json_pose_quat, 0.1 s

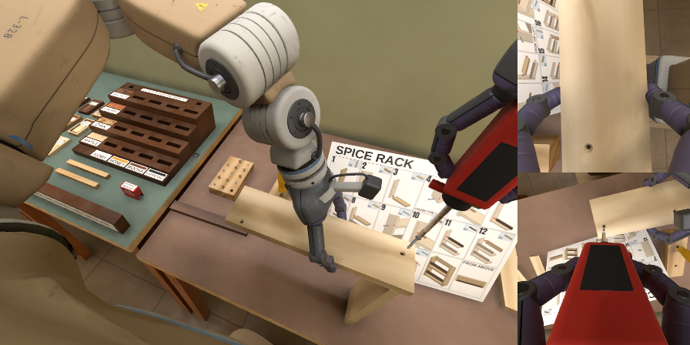R 345 -64 447, -1 0 -100, 11 99 0, 34, tips 0 -25 145, 0 26 146. L 314 34 268, 7 -46 -88, -99 -14 -1, 72, tips 0 45 146, 0 -44 146. Base. Camera 86 43 643, 57 35 -74, 52 -86 0
{"right": {"position": [0.345, -0.064, 0.447], "rotation": [0.003, -0.056, -0.998, 0.000], "gripper": 0.034, "thumb": [0.000, -0.025, 0.145], "index": [0.000, 0.026, 0.146]}, "left": {"position": [0.314, 0.034, 0.268], "rotation": [0.156, 0.732, -0.637, 0.184], "gripper": 0.072, "thumb": [0.000, 0.045, 0.146], "index": [0.000, -0.044, 0.146]}, "base": [0.000, 0.000, 0.000]}

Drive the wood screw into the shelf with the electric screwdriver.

{"right": {"position": [0.345, -0.064, 0.448], "rotation": [0.004, -0.056, -0.998, -0.001], "gripper": 0.020, "thumb": [0.000, 0.013, 0.124], "index": [0.000, -0.028, 0.110]}, "left": {"position": [0.314, 0.033, 0.265], "rotation": [0.155, 0.732, -0.639, 0.179], "gripper": 0.058, "thumb": [0.000, 0.000, 0.132], "index": [0.000, 0.018, 0.117]}}
